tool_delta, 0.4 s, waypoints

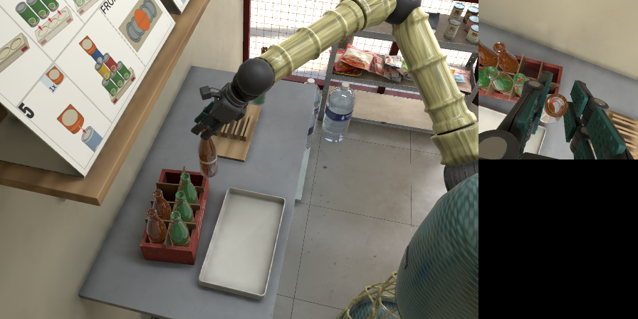R -94 837 799, -57 81 9, 17 1 99, 27. Camera 1167, 0 77 63, 100 0 0

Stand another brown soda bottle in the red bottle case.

R573488553500501499473
